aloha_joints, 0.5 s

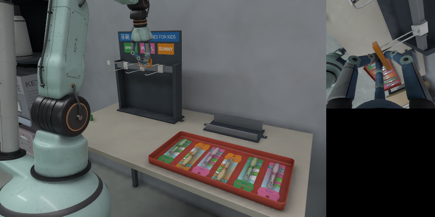R joints -10 1 89 -1 71 66, 449 73 346, 13 4 -99, 54 -84 4, 11, tips 0 -13 145, 16 9 148, -9 0 144. Torso joints 159. Base. Camera -379 -583 493, 78 53 -34, 55 -83 -3
[-0.166, 0.009, 1.561, -0.018, 1.245, 1.157, 0.08, 0.000, -0.013, 0.145, 0.016, 0.009, 0.148, -0.009, 0.000, 0.144, 0.159, 0.000, 0.000, 0.000]

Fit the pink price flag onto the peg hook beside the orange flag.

[-0.172, -0.005, 1.528, -0.020, 1.293, 1.163, 0.40, 0.000, -0.036, 0.146, 0.032, 0.018, 0.146, -0.032, 0.018, 0.146, 0.159, 0.000, 0.000, 0.000]
